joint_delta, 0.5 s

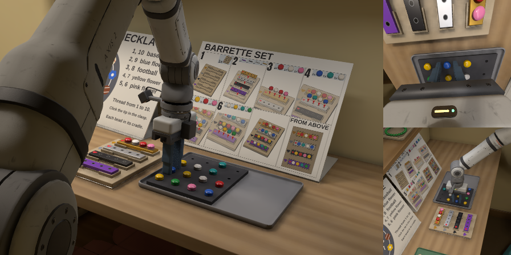R joints -41 45 87 0 48 106, 520 399 26, -1 0 -100, 91 42 -1, 29. Torso joints 443. Camera -9 -343 419, 58 75 -31, 80 -59 8

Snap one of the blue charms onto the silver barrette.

R500500500500500500471
